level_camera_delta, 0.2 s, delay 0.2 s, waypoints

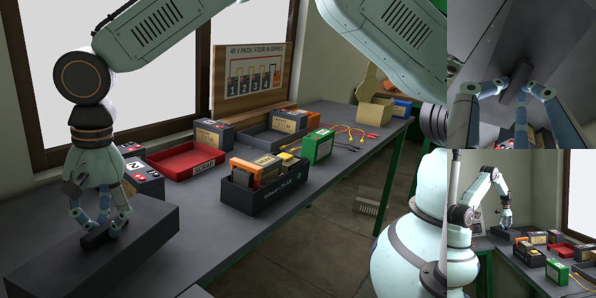R -197 327 460, -3 100 0, -88 -3 47, 10, tips 0 -30 144, 6 1 147, -3 1 144. Base. Camera 438, 1 37 93, 100 -4 0

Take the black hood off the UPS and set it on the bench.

R500533500500500500535t500537480i457477445m539478451 B500500500
